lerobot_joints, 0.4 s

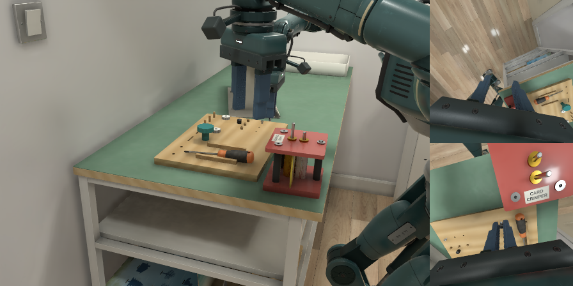R joints 102 32 -98 109 -81 86 -97, 411 -94 952, -1 0 -100, 13 99 -1, 10. L joints 130 63 -109 98 -69 105 78, 423 345 1105, 0 0 -100, 69 -73 0, 46. Torso joints 355. Base. Camera 351 989 1310, 18 -90 -39, -98 -20 1
{"right_j1.pos": 101.6, "right_j2.pos": 32.2, "right_j3.pos": -97.9, "right_j4.pos": 108.6, "right_j5.pos": -81.0, "right_j6.pos": 85.7, "right_j7.pos": -97.3, "right_grip.pos": 9, "left_j1.pos": 130.3, "left_j2.pos": 62.6, "left_j3.pos": -108.5, "left_j4.pos": 97.8, "left_j5.pos": -69.5, "left_j6.pos": 104.8, "left_j7.pos": 78.4, "left_grip.pos": 42, "t1.pos": 355.1, "forward.pos": 0.0, "left.pos": 0.0, "turn_left.pos": 0.0}

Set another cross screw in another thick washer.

{"right_j1.pos": 100.2, "right_j2.pos": 17.4, "right_j3.pos": -93.5, "right_j4.pos": 102.7, "right_j5.pos": -80.4, "right_j6.pos": 87.5, "right_j7.pos": -123.1, "right_grip.pos": 0, "left_j1.pos": 130.3, "left_j2.pos": 62.6, "left_j3.pos": -108.5, "left_j4.pos": 97.8, "left_j5.pos": -69.4, "left_j6.pos": 104.8, "left_j7.pos": 78.4, "left_grip.pos": 42, "t1.pos": 355.1, "forward.pos": 0.0, "left.pos": 0.1, "turn_left.pos": 0.0}
